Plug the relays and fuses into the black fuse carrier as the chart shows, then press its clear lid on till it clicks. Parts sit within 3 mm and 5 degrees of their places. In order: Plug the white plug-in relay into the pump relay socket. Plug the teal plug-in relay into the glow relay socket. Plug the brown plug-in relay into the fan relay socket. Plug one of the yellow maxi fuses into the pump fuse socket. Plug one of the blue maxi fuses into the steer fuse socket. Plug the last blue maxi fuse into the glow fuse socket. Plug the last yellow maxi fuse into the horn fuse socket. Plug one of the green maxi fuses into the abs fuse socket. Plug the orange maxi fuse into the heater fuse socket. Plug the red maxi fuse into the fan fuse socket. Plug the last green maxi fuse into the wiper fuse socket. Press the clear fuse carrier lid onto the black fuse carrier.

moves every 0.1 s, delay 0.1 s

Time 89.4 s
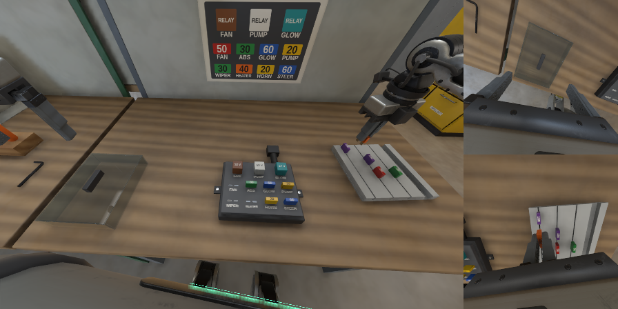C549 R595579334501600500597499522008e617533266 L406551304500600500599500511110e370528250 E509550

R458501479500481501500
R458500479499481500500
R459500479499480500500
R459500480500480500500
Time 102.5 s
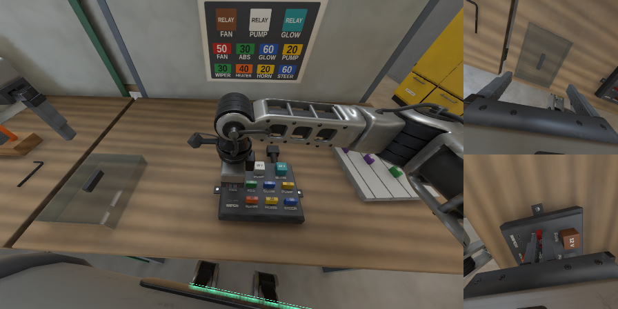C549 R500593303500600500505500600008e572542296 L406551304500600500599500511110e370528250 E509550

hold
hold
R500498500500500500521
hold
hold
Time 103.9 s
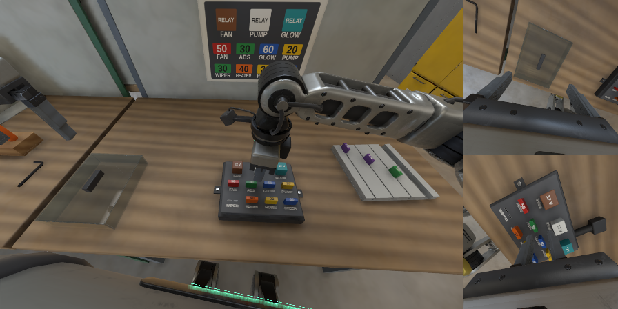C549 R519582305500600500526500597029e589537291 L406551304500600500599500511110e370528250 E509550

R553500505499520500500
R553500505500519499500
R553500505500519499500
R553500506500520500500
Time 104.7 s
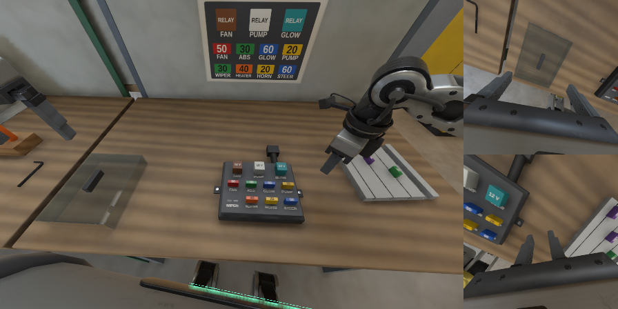C549 R564582310500600500575500566029e618536263 L406551304500600500599500511110e370528250 E509550

R553500506500520500500
R553500506500519499500
R553500505500519499500e508494479
R553500505500520500500e506494483
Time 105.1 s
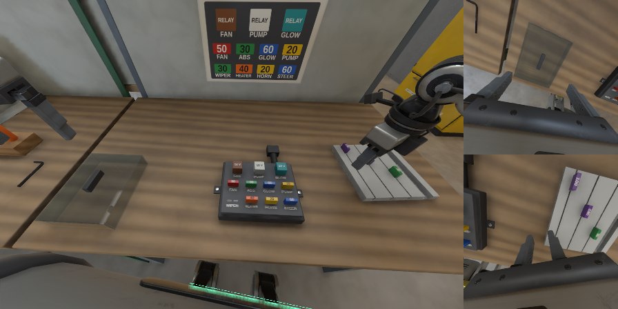C549 R587582312500600500591500542029e624534251 L406551304500600500599500511110e370528250 E509550

R553501506500520500500e505496485
R552505506500519499500
R549509505500518499500
R538516503500511500500
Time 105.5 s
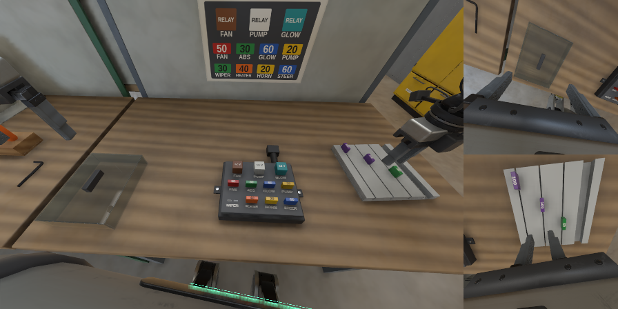C549 R610582315500600500599500514029e626533245 L406551304500600500599500511110e370528250 E509550

R525519502500504500500
R511513502
R503504501
R500500500501500499500
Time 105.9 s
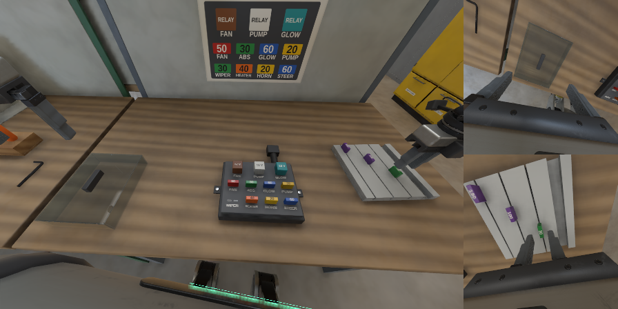C549 R621589316499600499600501503029e626534244 L406550304500600500599500511110e370528250 E509550

hold
hold
R499511501
R499521501
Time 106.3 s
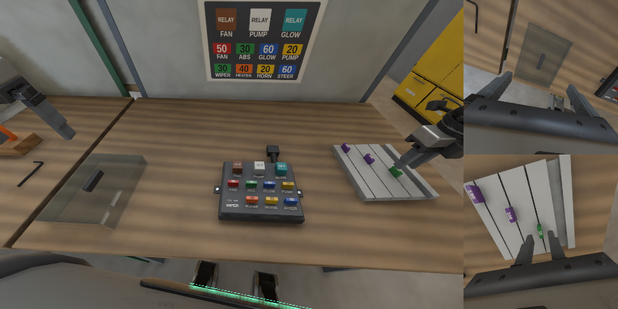C549 R622589316500600500600500503029e626534244 L406551304500600500599500511110e370528250 E509550

R500522500
R500515500
R500508500
hold
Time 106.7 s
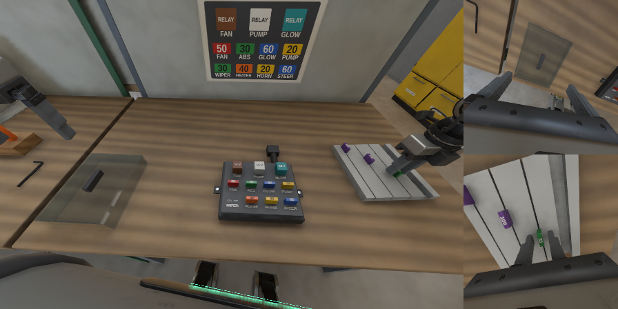C549 R621597316500600500600500503029e626536244 L406551304500600500599500511110e370528250 E509550

hold
R500500499500500500471
hold
R500500500
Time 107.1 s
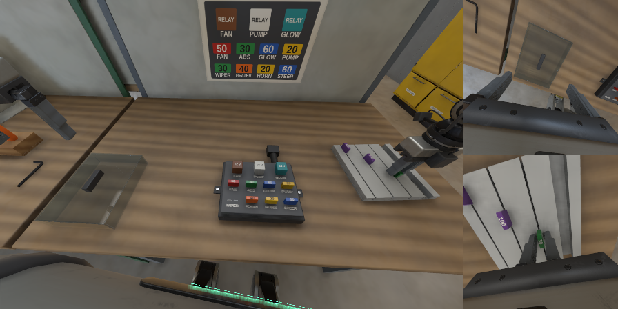C549 R621597316500600500600500503008e626536244 L406551304500600500599500511110e370528250 E509550

hold
R500497500
R499484500
R496470500500499500500
R485462498500496500500
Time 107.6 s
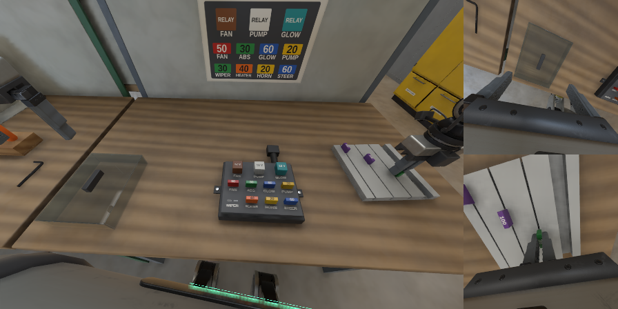C549 R621595316500600500600500503008e626536244 L406551304500600500599500511110e370528250 E509550

R471463494499492500500
R458473491499486500500
R451484491500482501500
R448493491500481501500e498497508
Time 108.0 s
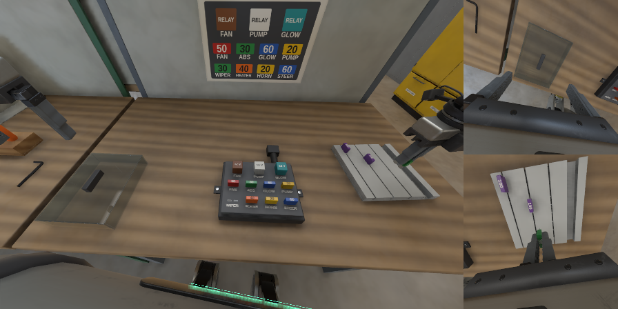C549 R610580314501600500599499515008e626533244 L406551304500600500599500511110e370528250 E509550

R448498490499481500500
R448501489499481500500
R447501490500481501500
R447500490500481501500
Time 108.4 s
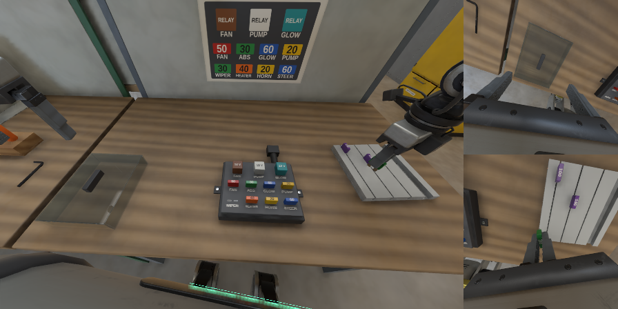C549 R588579309501600500591499542008e625533248 L406551304500600500599500511110e370528250 E509550

R448500490500480501500
R448500490500481500500
R448500490500481500500
R448500490499481500500e478500536
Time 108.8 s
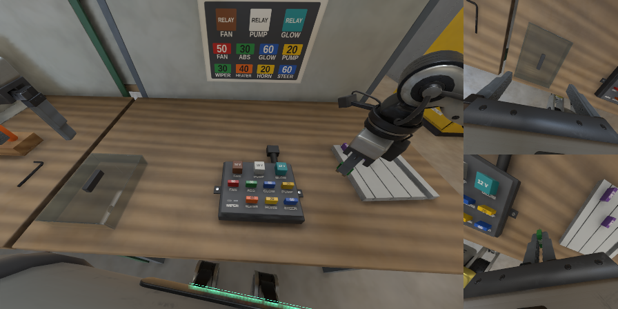C549 R565579305500600500575499566008e620534259 L406551304500600500599500511110e370528250 E509550

R448500490499481501500
R448500491500481501500
R448500490500481501500
R448500490500481500500
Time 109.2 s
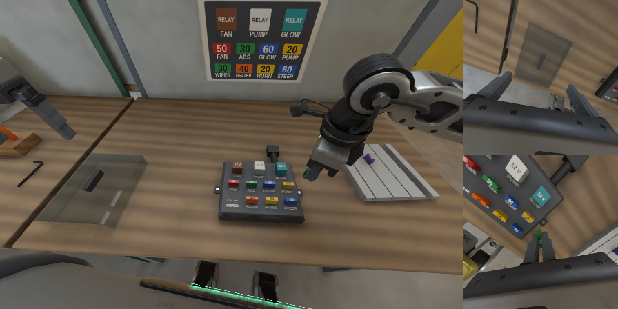C549 R543578301500600500553500585008e609535275 L406551304500600500599500511110e370528250 E509550

R448500490500480500500
R448501490500480501500
R449503490500481501500
R450507490500482500500
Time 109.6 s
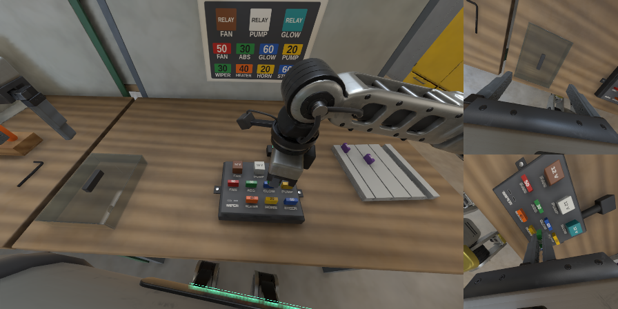C549 R521579296500600500526500596008e591536289 L406551304500600500599500511110e370528250 E509550

R452512491500484500500
R465519493500490501500
R480522496
R492515499
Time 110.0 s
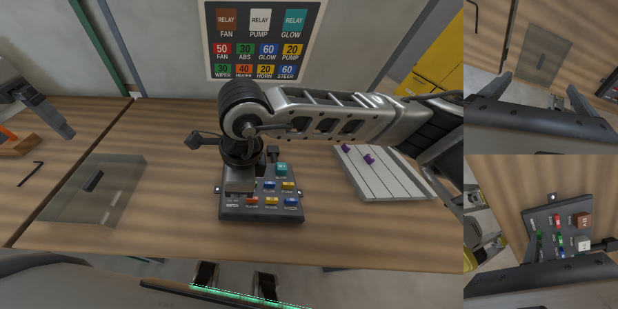C549 R502584292501600500504500600008e573538297 L406551304500600500599500511110e371528250 E509550

hold
hold
hold
R500502500
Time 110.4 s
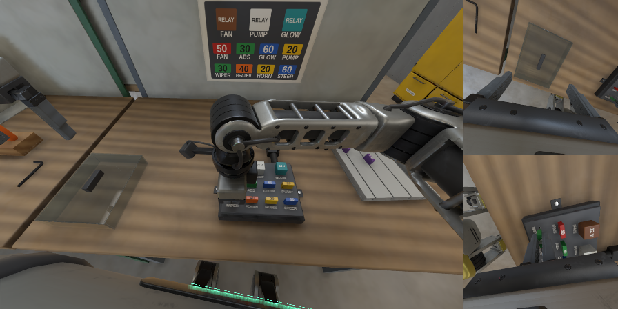C549 R499588292500600500504500600008e571540297 L406551304500600500599500511110e370528250 E509550

R500506500
R500509500
R501509500
R501506500
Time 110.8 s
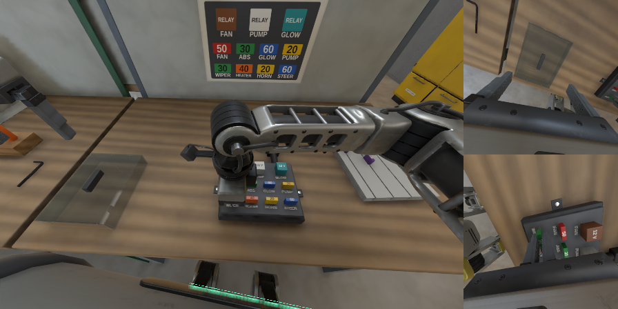C549 R499590292500600500504500600008e571541297 L406551304500600500599500511110e370528250 E509550

hold
R500503500
hold
R500503500
R500506500
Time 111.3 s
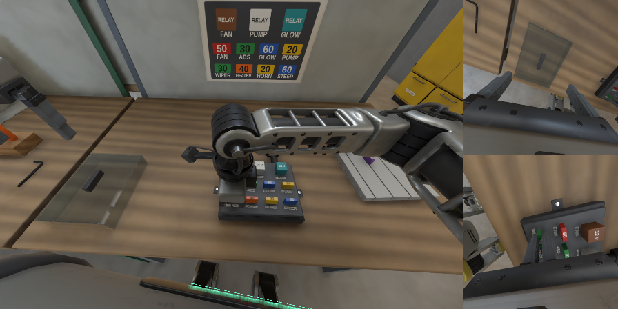C549 R500591292500600500504500600008e571542296 L406551304500600500599500511110e370528250 E509550

R500510500
R501512500
R500513500
R500504500
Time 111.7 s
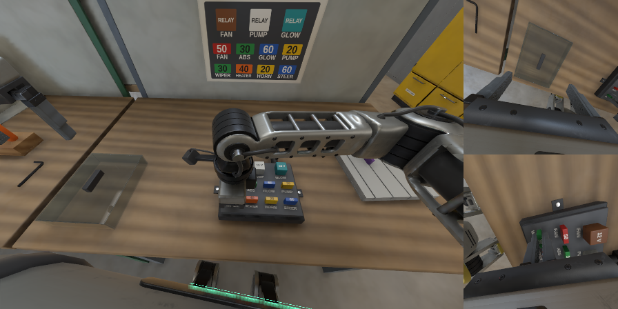C549 R499593292499600500504500600008e572543296 L406551304500600500599500511110e370528250 E509550

R501499500
R501498500
hold
hold
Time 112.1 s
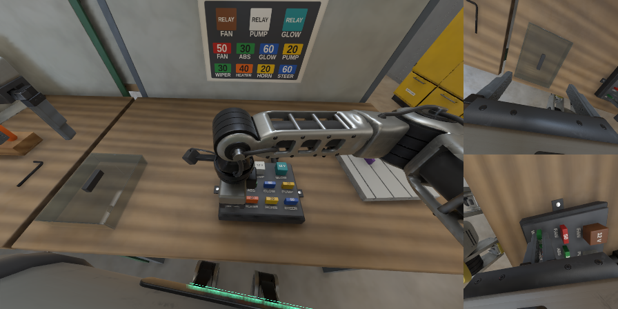C549 R500592292499600500504500600008e572543296 L406551304500600500599500511110e371528250 E509550

hold
R500498500500500499521
hold
hold
hold
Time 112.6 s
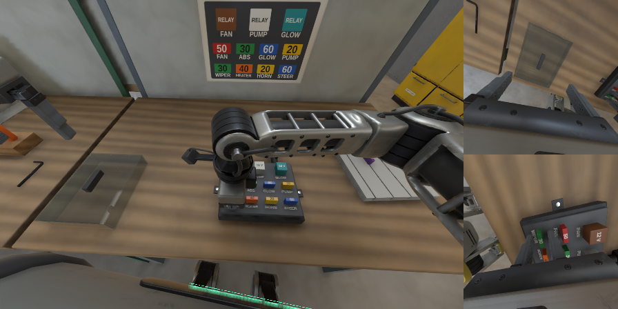C549 R499592292500600500504500600029e571542296 L406551304500600500599500511110e370528250 E509550

R501497500 L500501500500501500460
R502481501 L500504500500507500460
R505464502 L500511500500513500460
R517457504500501500500e516469499 L500527500500511500471
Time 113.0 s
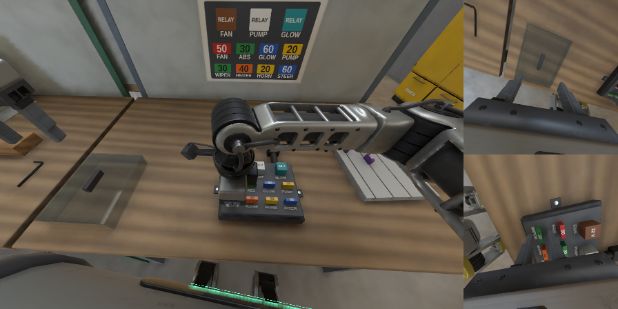C549 R500587292500600500504500600029e572541297 L406552304500600500600500504070e370528250 E509550

R530460506500502500500e530463494 L500543499500505500500
R542471508500504500500 L500550499
R549483508500504500500 L500549500
R554492506500505500500 L501541501
